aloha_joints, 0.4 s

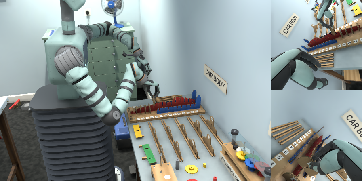R joints 31 15 -41 117 40 -120 88, 433 -36 92, 6 0 -100, 99 9 6, 0, tips 13 33 104, 18 45 105, 3 45 105. L joints 52 78 -59 129 78 -53 38, 407 193 137, 0 0 -100, -70 71 0, 30, tips 12 -18 105, 18 -60 106, 4 -61 105. Torso joints 286. Base. Camera 265 -1309 751, 5 90 -43, 100 -8 -5
[0.903, 1.364, -1.034, 2.244, 1.354, -0.929, 0.660, 0.37, 0.012, -0.018, 0.105, 0.018, -0.060, 0.106, 0.004, -0.061, 0.105, 0.549, 0.255, -0.717, 2.043, 0.704, -2.096, 1.537, 0.00, 0.013, 0.033, 0.104, 0.018, 0.045, 0.105, 0.003, 0.045, 0.105, 0.286, 0.000, 0.000, 0.000]

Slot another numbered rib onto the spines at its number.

[0.903, 1.364, -1.034, 2.244, 1.354, -0.929, 0.660, 0.37, 0.012, -0.018, 0.105, 0.018, -0.060, 0.106, 0.004, -0.061, 0.105, 0.555, 0.292, -0.754, 2.040, 0.682, -2.032, 1.492, 0.00, 0.014, 0.043, 0.100, 0.017, 0.039, 0.103, 0.004, 0.042, 0.104, 0.286, 0.000, 0.000, 0.000]
